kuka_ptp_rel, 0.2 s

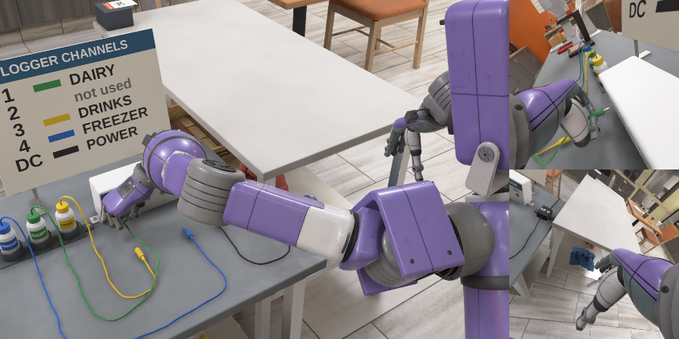R joints 151 20 -75 128 -87 104 -73, 375 18 191, -12 0 -99, 99 0 -12, 96, tips 15 -12 123, 21 106 124, 4 106 125, -13 107 122. L joints -19 119 33 71 75 -77 119, 535 610 28, 13 5 -99, 30 -96 -1, 0, tips 18 -36 105, 19 -56 108, 6 -45 63, -10 -43 56. Torso joints 230. Base. Camera -419 594 844, 77 -24 -59, -29 -96 1

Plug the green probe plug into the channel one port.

L: PTP_REL {A1 -0.34, A2 0.32, A3 0.13, A4 -0.49, A5 0.31, A6 -0.01, A7 0.03}
